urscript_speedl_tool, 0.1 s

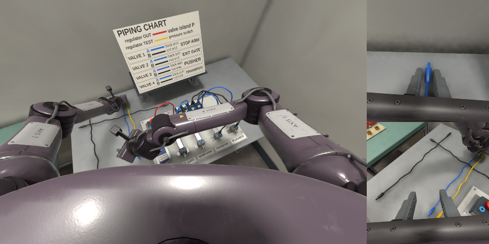R -247 527 172, -67 70 25, 35 0 94, 43. L -434 729 573, -27 64 72, 94 0 35, 21. Base. Head 0 62. Camera 1565, 0 88 47, 100 0 0

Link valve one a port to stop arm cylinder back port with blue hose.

speedl(in_tool([0.000, 0.000, 0.000, 0.00, 0.00, 0.00]), a=5) # right
rq_move(155) # right
speedl(in_tool([0.000, 0.000, 0.000, 0.00, 0.02, -0.01]), a=5) # left
rq_move(255) # left
set_base([0.000, 0.000, 0.00])
set_head([0.00, 0.00])
